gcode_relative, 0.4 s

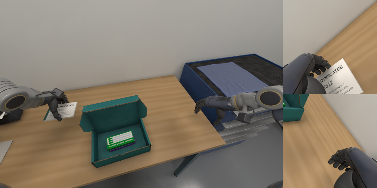R 426 -299 129, 0 0 -100, 75 67 0, 73, tips 15 3 125, 21 91 125, 4 91 126, -12 91 122, -27 89 109. L 446 354 160, -1 0 -100, -98 -17 1, 80, tips 15 1 125, 21 -95 126, 4 -95 125, -12 -96 122, -27 -91 108. Base. Camera 120 1 581, 71 0 -70, -1 -100 0

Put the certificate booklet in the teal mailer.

T1 G91 G1 X-2.8 Y0.4 Z1.3 A0.0 B0.0 C0.0 S73.1
T2 G91 G1 X-3.2 Y0.2 Z0.6 A-0.1 B-0.3 C0.0 S65.6
M100 (base) -74.6 -30.1 6.0
